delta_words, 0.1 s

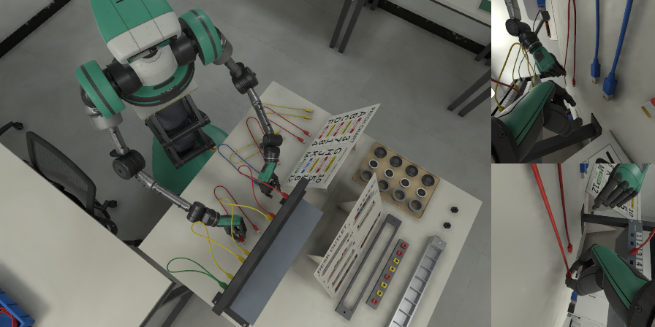R -22 1277 173, 42 58 -70, 86 -1 51, 1, tips 15 34 124, 16 57 126, 7 44 66, -9 40 58, -21 39 53. L 115 1259 354, 50 57 -65, 79 0 61, 15, tips 15 -25 124, 15 -68 126, 7 -43 74, -10 -40 66, -22 -39 60. Base. Camera 1310, 0 93 36, 100 0 0

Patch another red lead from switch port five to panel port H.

R left 23 up 5 near 20 cw 10 close 1t502519493i503482492m500500497r499501498l500501499 L left 3 up 1 near 5 tipaway 0 open 1t500500500i500500500m500500499r500500500l500500500 B500500500
